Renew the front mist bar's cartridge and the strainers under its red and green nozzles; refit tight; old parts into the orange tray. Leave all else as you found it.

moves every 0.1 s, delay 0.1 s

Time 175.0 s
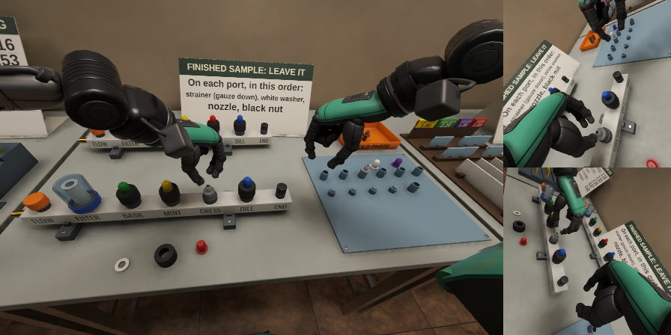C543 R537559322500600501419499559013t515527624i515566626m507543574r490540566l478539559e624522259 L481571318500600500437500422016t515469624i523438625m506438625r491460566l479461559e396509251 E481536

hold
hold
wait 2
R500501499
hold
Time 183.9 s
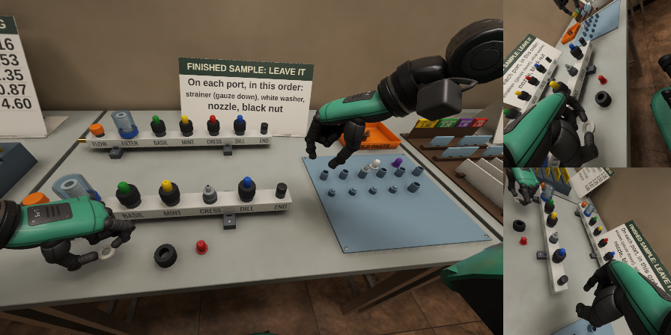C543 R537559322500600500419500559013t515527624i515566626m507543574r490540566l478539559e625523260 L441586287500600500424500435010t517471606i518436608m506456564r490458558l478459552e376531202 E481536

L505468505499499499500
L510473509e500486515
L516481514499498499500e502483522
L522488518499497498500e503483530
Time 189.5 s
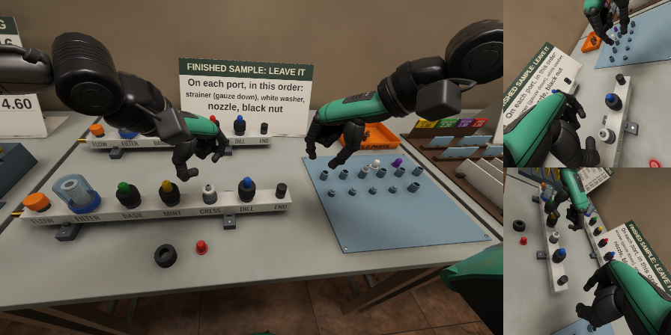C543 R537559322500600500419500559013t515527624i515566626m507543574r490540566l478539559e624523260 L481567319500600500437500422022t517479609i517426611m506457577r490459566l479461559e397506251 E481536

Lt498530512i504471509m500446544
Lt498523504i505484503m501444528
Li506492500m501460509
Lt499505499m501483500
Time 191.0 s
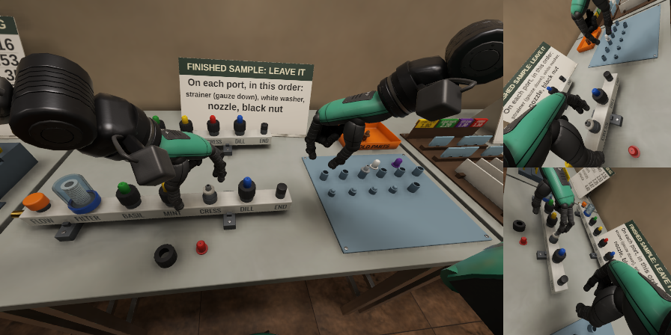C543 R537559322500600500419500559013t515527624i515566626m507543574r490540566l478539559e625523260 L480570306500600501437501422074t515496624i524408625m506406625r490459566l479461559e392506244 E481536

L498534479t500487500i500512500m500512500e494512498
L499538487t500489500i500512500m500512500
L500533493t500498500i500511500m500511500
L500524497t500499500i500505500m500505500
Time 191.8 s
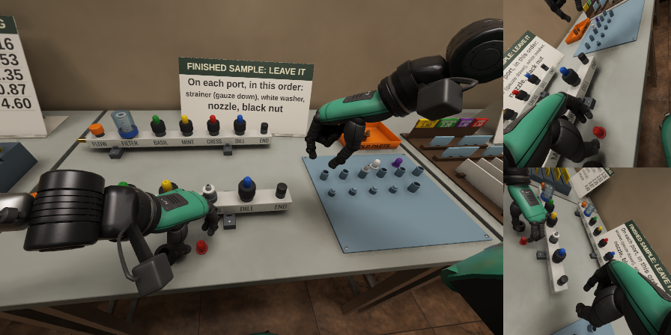C543 R537559322500600500419500559013t515527624i515566626m507543574r490540566l478539559e625523259 L478590296501600500437501422035t515478624i524428625m506428625r490459566l479461559e388515244 E481536

L500500500t500499500m500502500
L501505501500500501500t500496500i500502500
L502511501t500493499i500504499m500503499r500500497l500500498
L501513500t500498500i500501500m500501500r500499500l501500500
L500513500t500501500i500499500m500499500l500500501
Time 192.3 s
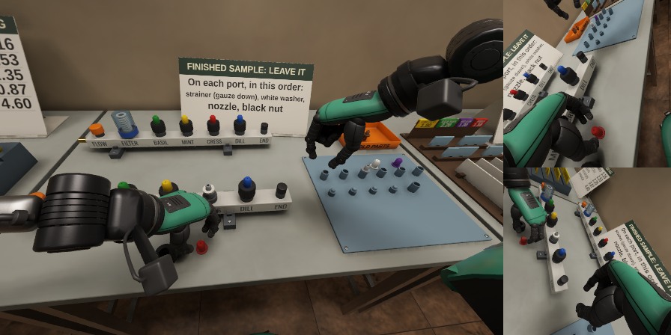C543 R537559322500600500419500559013t515527624i515566626m507543574r490540566l478539559e625523260 L479593296500600500437500422030t515475624i524430625m506430625r490460565l479461559e389516245 E481536

L499511500e502504504
L500508500
L500504500t500501500
hold
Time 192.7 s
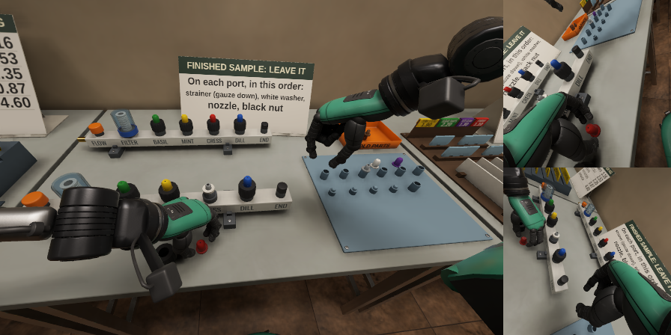C543 R537558322500600500419500559013t515527624i515566626m507543574r490540566l478539559e625523259 L479597296500600500437500422031t515476624i524430625m506429625r490459566l478461560e390517247 E481536

hold
hold
Lt500495500i500505500m500505500
Lt500489500i500510500m500511500
Lt500489500i500511500m500512500
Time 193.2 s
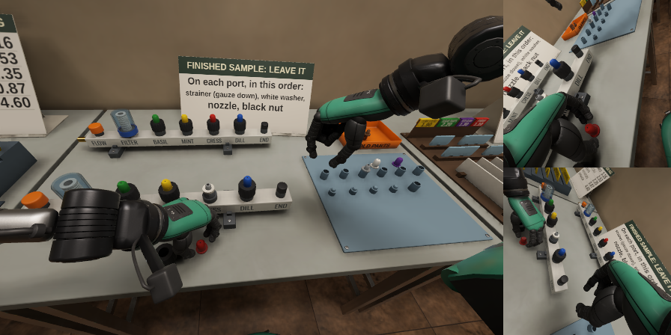C543 R537558322500600500419500559013t515527624i515566626m507543574r490540566l478539559e625523259 L479597296500600500437500422030t515476624i524430625m506430625r490459566l478461560e389518247 E481536

Lt500498500i500501500m500501500
Lt501494498i500503499m500502499r500500499l500500498
Lt501489496i499505498m500504498r500500497l501500497
Lt501486496i499508498m500507498
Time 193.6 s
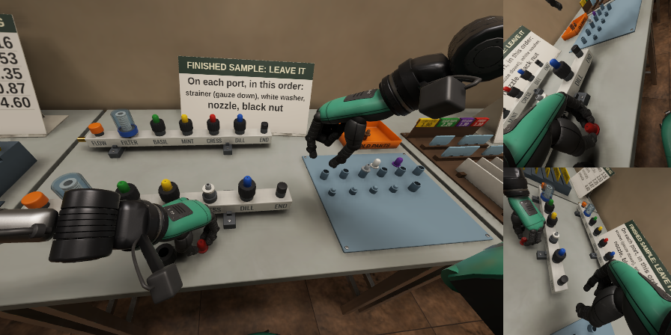C543 R537558322500600500419500559013t515527624i515566626m507543574r490540566l478539559e625523259 L479597296500600500437500422015t515467624i524438625m506438625r490459566l478461560e389518247 E481536

Lr500500497l501499497
L500497500t501491498m500504499r500500497
L500492500t501494499i499505499m500502499l500500498
L500488500t501494498r500500497l500500498
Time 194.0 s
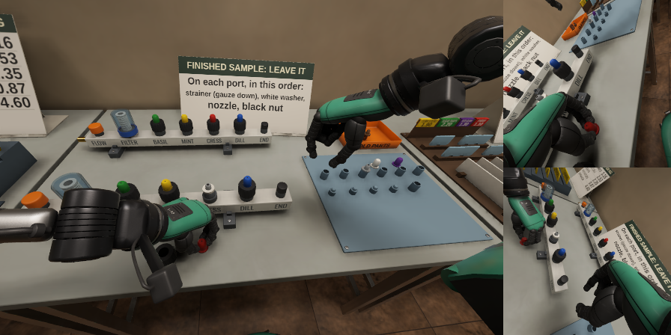C543 R537558322500600500419500559013t515527624i515566626m507543574r490540566l478539559e625523259 L479597296500600500437500422010t515465623i524439625m507440625r490459562l479460556e389518247 E481536

L500487501t501493498l500500498
L501482503r499500497l500499498
L501472505
L501463507
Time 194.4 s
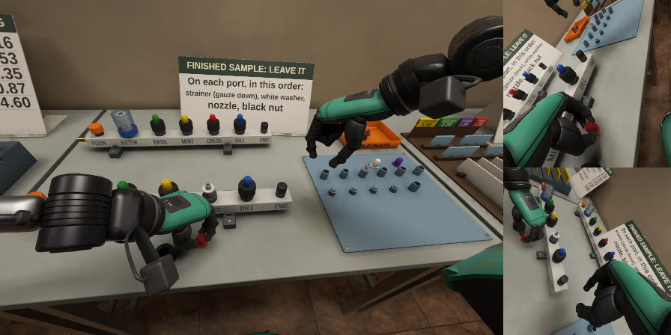C543 R537558322500600500419500559013t515527624i515566626m507543574r490540566l478539559e625523259 L479591296500600500437500422011t515465624i524439626m507440625r490459559l479460553e389514245 E481536

L501458509i499505498r500499498l500499498e503479491
L501459512e505481494
L502464518e505486499
L502473524r500498499e509492507
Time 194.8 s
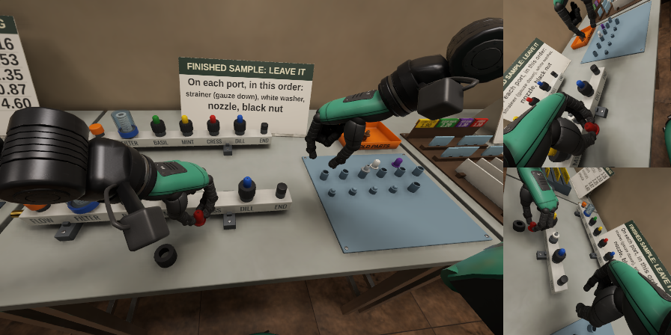C543 R537559322500600500419500559013t515527624i515566626m507543574r490540566l478539559e625523260 L479575300500600500437500422010t515465624i524439625m507440625r490459557l478459551e391507242 E481536

L503481531e511495513
L503489532e510499515
L502496529e510501515
L502502521t502491497i499506498m499504498e507503512
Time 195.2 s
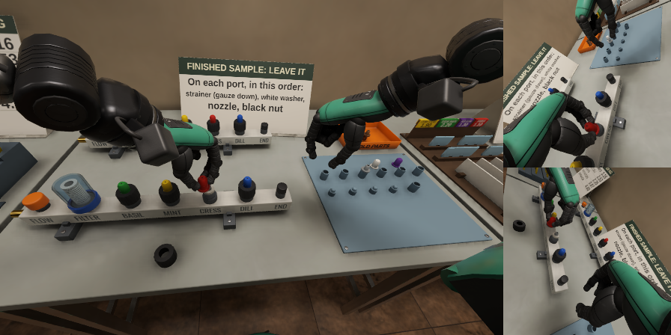C543 R537559322500600500419500559013t515527624i515566626m507543574r490540566l478539559e624523259 L481566312500600499437499422010t515465624i524439625m507440625r490457556l478458551e395504246 E481536

L501507512t502489496i499507498
L500507505t502491497i499506498
Lt501493498i499505499m500502500
L500501500501500500500
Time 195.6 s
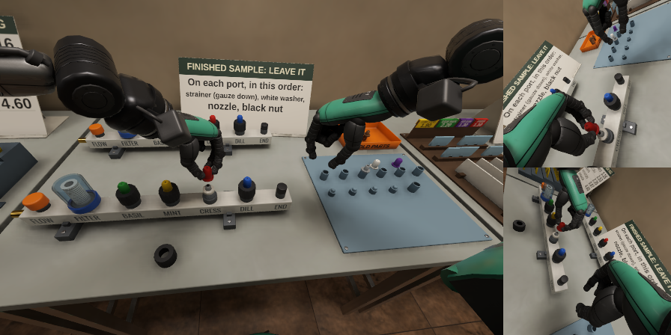C543 R537559322500600500419500559013t515527624i515566626m507543574r490540566l478539559e625523259 L481568318500600499437499422010t515464623i524439625m506441624r490457556l478458551e397506250 E481536

hold
Li499506498m500502499
L500503499
L499509498
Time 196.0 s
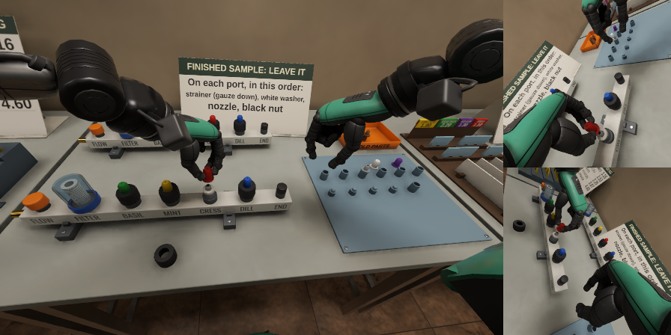C543 R537559322500600500419500559013t515527624i515566626m507543574r490540566l478539559e625523260 L481568319500600500437500422010t515465624i524439626m506441625r490457556l478458551e397506251 E481536

L498513498
L499512498
L500510499
L500509499
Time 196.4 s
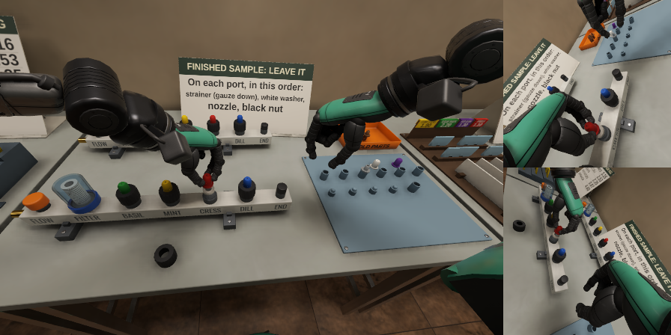C543 R537559322500600500419500559013t515527624i515566626m507543574r490540566l478539559e625523259 L481573318500600500437500422010t515465624i524439625m506441625r490457556l478458551e397507251 E481536

L500507500
hold
hold
hold
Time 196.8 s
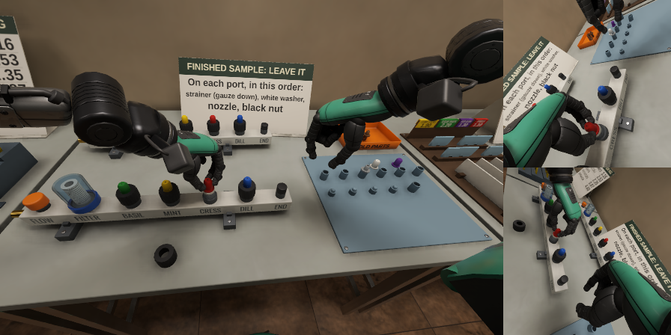C543 R537559322500600500419500559013t515527624i515566626m507543574r490540566l478539559e625523259 L481576318500600500437500422010t515465624i524439625m506441624r490457556l478458551e397509252 E481536

hold
Lt500496499i499503499m500501500
Lt500499500i500501500m500501500
Lt500501500i500499500m500499500
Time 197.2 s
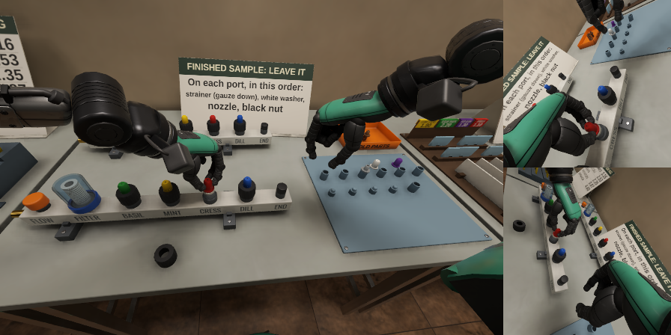C543 R537559322500600500419500559013t515527624i515566626m507543574r490540566l478539559e625523260 L481576318500600500437500422010t515465624i524439625m506441625r490457556l478458551e396509252 E481536

Lt500502500i500498500m500498500
Lt500502500i500497500m500497500
Lt500503500i500497500m500497500
Lt500509500i500492500m500491500r500501504l500501503
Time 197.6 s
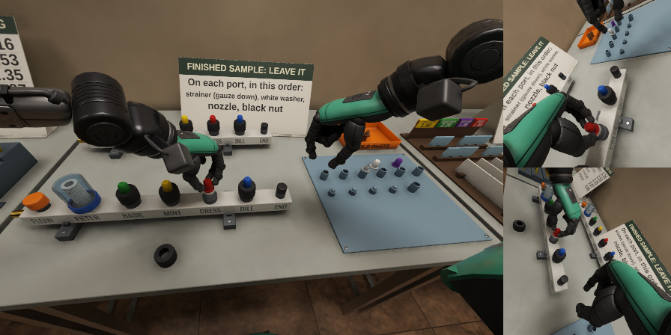C543 R537559322500600500419500559013t515527624i515566626m507543574r490540566l478539559e625523259 L481576318500600500437500422015t515468624i524437625m506439625r490457556l478458551e397509252 E481536

Lt500511500i500491500m500489500
Lr500502507l501502506
hold
Lr500499503l500500503
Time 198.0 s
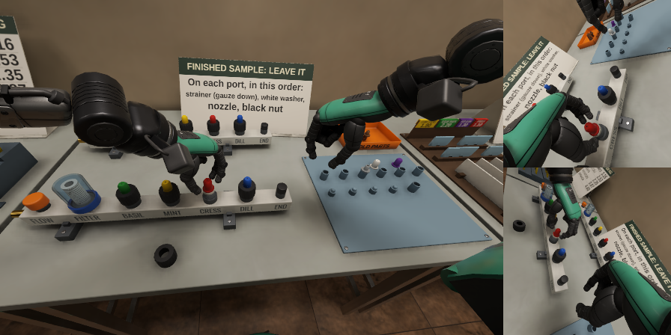C543 R537559322500600500419500559013t515527624i515566626m507543574r490540566l478539559e625523259 L481576318500600500437500422034t515478624i524428625m506428625r490459560l478460554e397509252 E481536

Lr500500502l500500502
L500495500r500500502l500500502
L500488500
L499482499e501491495
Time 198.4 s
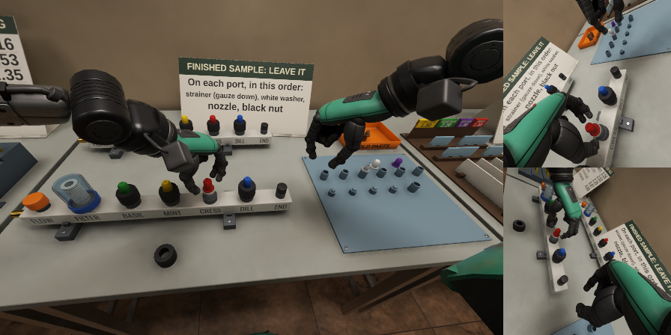C543 R537559322500600500419500559013t515527624i515566626m507543574r490540566l478539559e625523259 L481574318500600500437500422037t515479624i524427625m506427625r490459565l478461559e397508251 E481536

L498480497r500501501
L495485492
L490493485
L482499476
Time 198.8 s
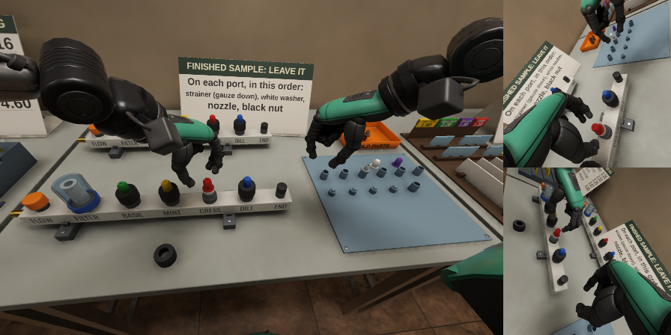C543 R537559322500600500419500559013t515527624i515566626m507543574r490540566l478539559e624523259 L479567315500600500437500422037t515479624i524427625m506427625r490460566l478460559e395505248 E481536

L475501467
L473504463
L475509465e477513461
L479515470499500499500e482514465
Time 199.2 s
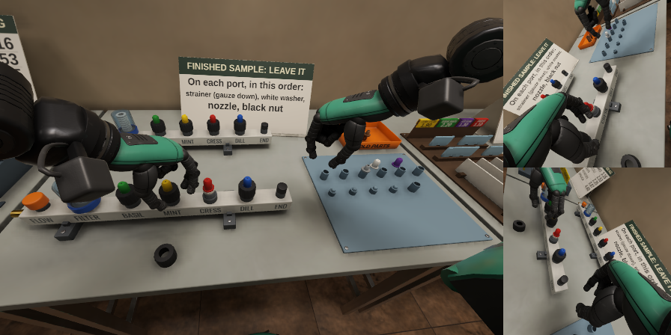C543 R537559322500600500419500559013t515527624i515566626m507543574r490540566l478539559e625523259 L469569302500600501437501422037t515479624i524427625m506427625r490460566l478460559e386509235 E481536

L483522476
L488529482
L492534488
L495532493
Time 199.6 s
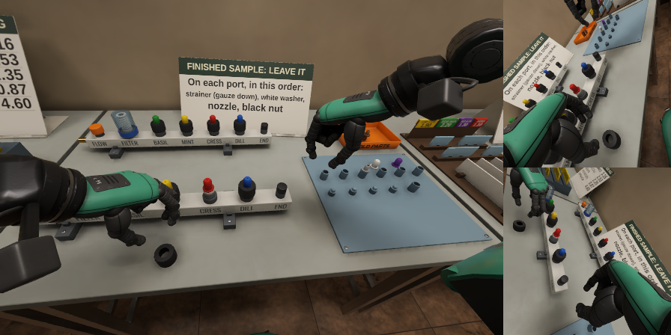C543 R537559322500600500419500559013t515527624i515566626m507543574r490540566l478539559e625523260 L462579292501600500437501422037t515479624i524427625m506427625r490460566l478460559e380516223 E481536

L498526497
L500516499
L501507500
hold
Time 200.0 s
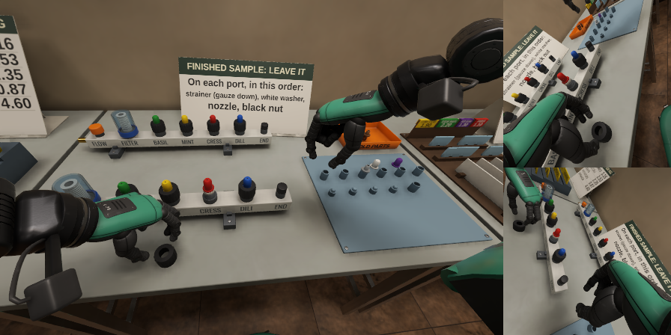C543 R537559322500600500419500559013t515527624i515566626m507543574r490540566l478539559e625523259 L461589291501600500437500422037t515479624i524427625m506427625r490460566l478460559e379521223 E481536

hold
hold
L501504499t500503500i500497500m500497500e502497503
L503510497
L503512498
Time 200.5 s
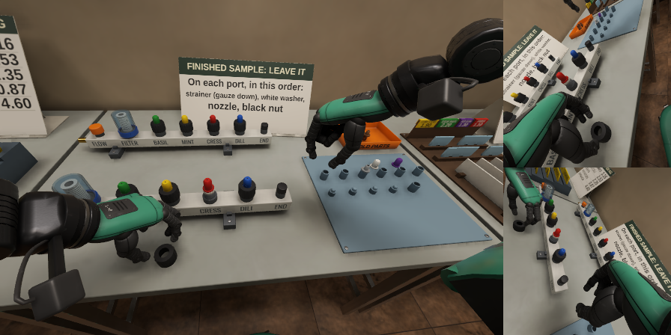C543 R537559322500600500419500559013t515527624i515566626m507543574r490540566l478539559e625523260 L461590291501600500437500422038t515480624i524426625m506427625r490460566l478460559e379521223 E481536

L501513499500500501500
L499511500
L499509499
L500505500
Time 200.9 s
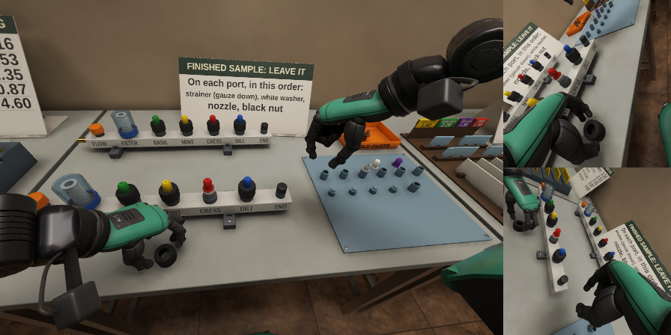C543 R537559322500600500419500559013t515527624i515566626m507543574r490540566l478539559e625523259 L462595291500600500437500422043t514482624i524424625m506424625r490460566l478460559e379522226 E481536

hold
hold
hold
Lt501494500i500506500m500505500
Lt501490500i500511500m500510500
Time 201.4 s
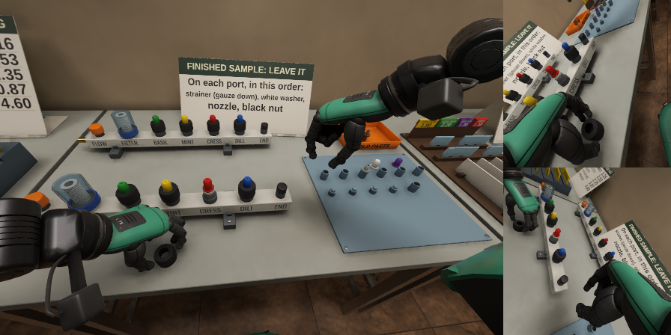C543 R537559322500600500419500559013t515527624i515566626m507543574r490540566l478539559e625523259 L462597291500600500437500422043t514482624i524424625m506424625r490460566l478460559e379523226 E481536

Lt501494500i499503500m500502500
Lt500502500i500500499m501500500
Lt500493499i499505499m500502499
Lt501484496i499511498m500509498r500500497l501500498
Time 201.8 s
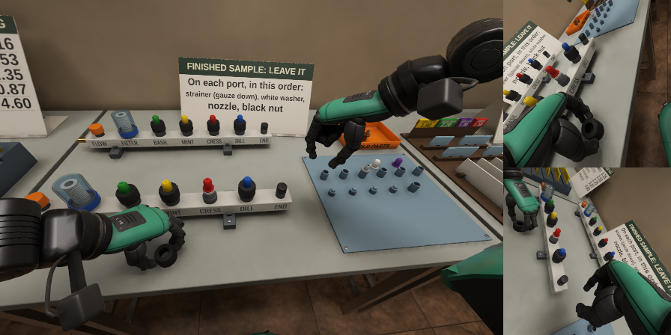C543 R537559322500600500419500559013t515527624i515566626m507543574r490540566l478539559e625523259 L462597291500600500437500422035t515478624i524428625m506428625r490460566l478460559e379523226 E481536

Lt502474493i498515497m499512496
Lr500500497l501500497
L500496499t503475492i498514496m500511496r500500497
L500491499r500500497l500500498
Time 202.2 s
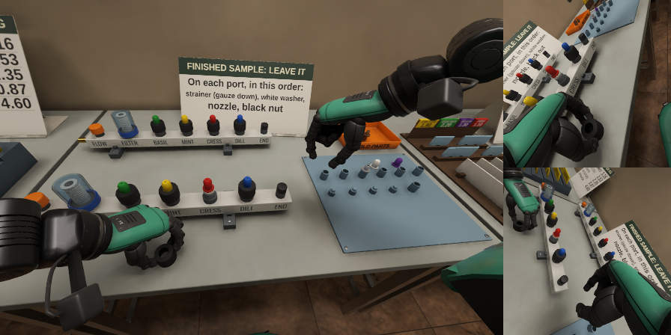C543 R537559322500600500419500559013t515527624i515566626m507543574r490540566l478539559e625523259 L462597291500600500437500422030t515476624i523431625m506431624r490460563l479460556e379523226 E481536

L501486501500499500500r500500497l500500498
L501484503500496500500
L503476505500492500500i499515496r500499497l500499498
L505464507500488500500e505482503
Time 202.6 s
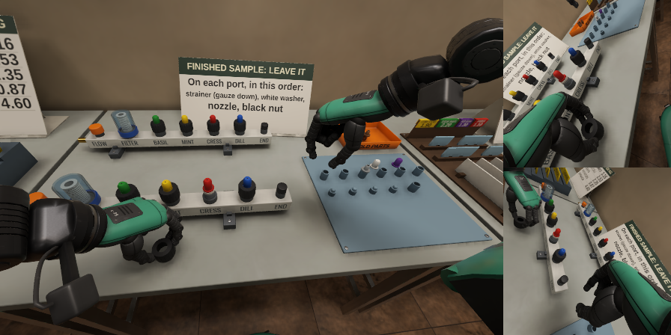C543 R537559322500600500419500559013t515527624i515566626m507543574r490540566l478539559e625523259 L462591291500600500441500420030t515476624i523430625m506431624r490460560l479460554e379521225 E481536

L507456510500483500500e508475507
L508456511499478500500r499499498l500499498e512471512
L508461512499473501500e517470519
L509468514499467501500e524466526
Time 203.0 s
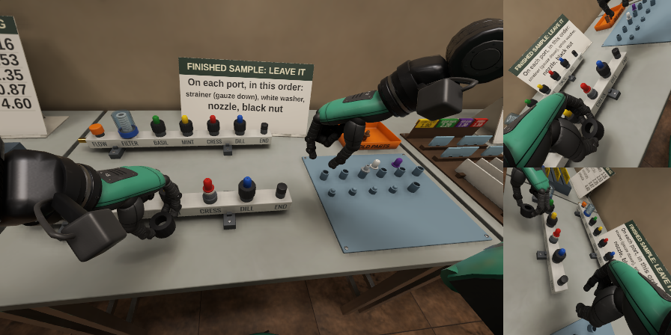C543 R537559322500600500419500559013t515527624i515566626m507543574r490540566l478539559e625523260 L465572296500600500466500406030t515476624i524431625m507431624r490459557l478459552e383512228 E481536

L510477516499461500500r500498499e533465533
L511485517500455500500e543465539
L512492518500450501500e553468543
L512497519500446501500e561475544
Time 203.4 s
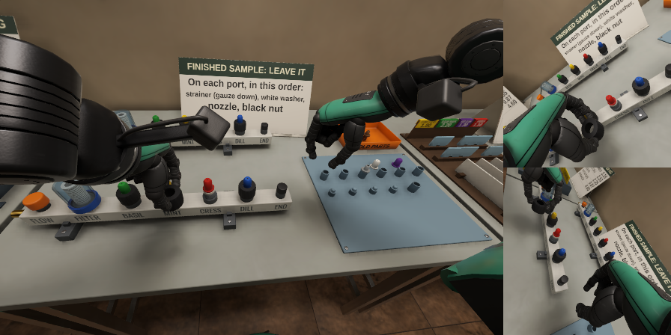C543 R537559322500600500419500559013t515527624i515566626m507543574r490540566l478539559e625523260 L470563302500600500526500403030t515476624i525431625m507431624r490457556l478459551e396497241 E481536

L512499520500444501500e563485542
L512500520500444501500e561494537
L513500519500444500500e557503532
L513500519500444500500e552511528
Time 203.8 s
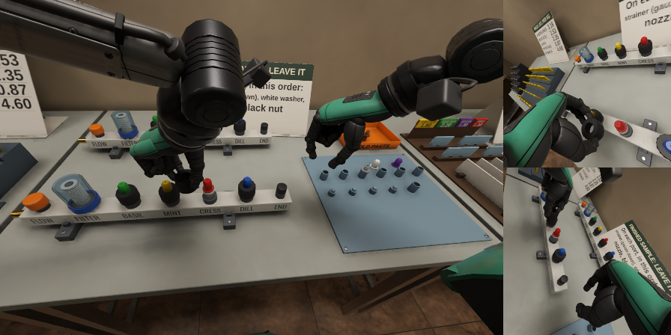C543 R537559322500600500419500559013t515527624i515566626m507543574r490540566l478539559e624523260 L475563310500600500588500453029t515476624i525431625m507431624r490457556l478459551e421490259 E481536

L512500518500448500500e541523528
L510500516500454501500e525537528
L507503512500466500500e516531520
L503508507501480500500e511518511
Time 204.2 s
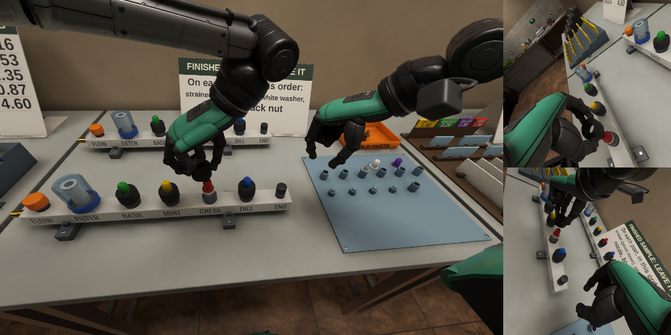C543 R537559322500600500419500559013t515527624i515566626m507543574r490540566l478539559e624523259 L480563317500600499597501524029t515476624i525431625m507431624r490457556l478459551e439500271 E481536

L501507503501490500500
hold
hold
L499500500
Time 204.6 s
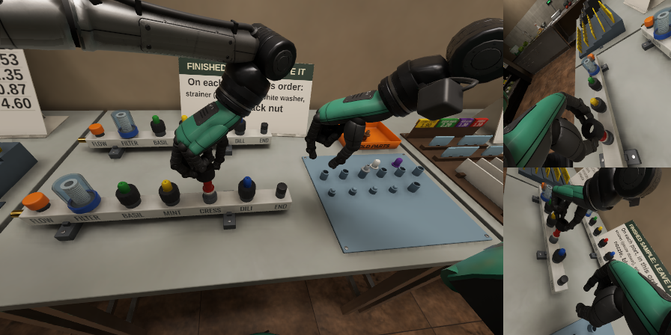C543 R537559322500600500419500559013t515527624i515566626m507543574r490540566l478539559e624523259 L481565318500600500593500537029t515476624i525431625m507431624r490457556l478459551e442505274 E481536

hold
hold
L501506497
L503513495e496511504
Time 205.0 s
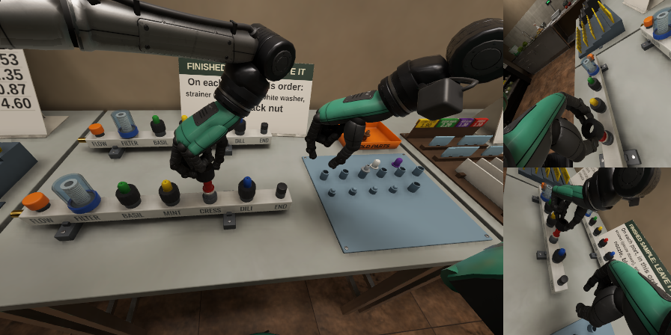C543 R537559322500600500419500559013t515527624i515566626m507543574r490540566l478539559e625523259 L481566318500600500593500537029t515476624i525431625m507431624r490457556l478459551e442505274 E481536

L502518497e495517506
L501519499e495518506
L500517500e497516506
L500513499e498510503
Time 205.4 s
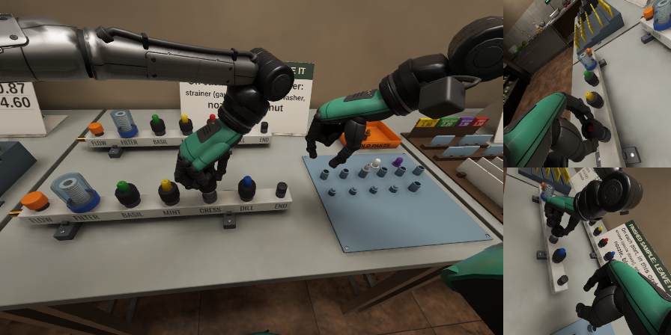C543 R537559322500600500419500559013t515527624i515566626m507543574r490540566l478539559e625524259 L482573317500600500593500537029t515476624i525431625m507431624r490457556l478459551e440511276 E481536

L500513499e499510503
L500510500e499510503
L500507500
hold
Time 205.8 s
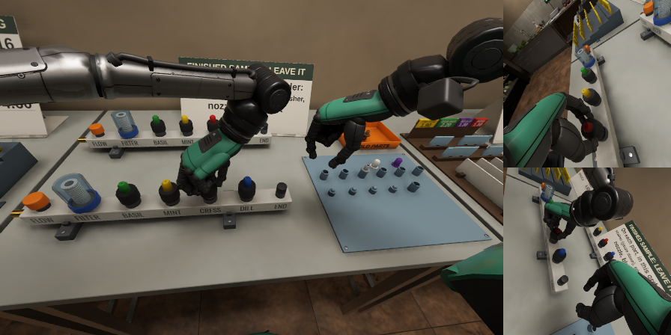C543 R537559322500600500419500559013t515527624i515566626m507543574r490540566l478539559e624523260 L482577317500600500593500537029t515475624i525431625m507431624r490457556l478459551e439515278 E481536

Lt504476493i497516495m499511497
hold
Lt505469490i497516495m500510497
L500503500500502500500t506457481i497522492m500516494
